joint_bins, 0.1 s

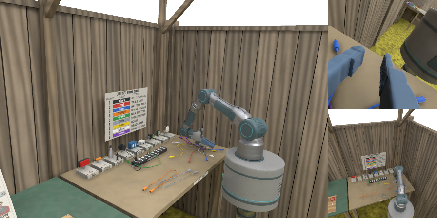R joints 24 66 87 -29 93 -22, 349 -270 908, -92 -12 -36, -18 98 13, 34. Torso joints 257. Base. Camera -196 1503 1619, 48 -85 -23, -87 -50 5

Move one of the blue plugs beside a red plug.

127 125 136 115 120 126 96 128 128 128 128
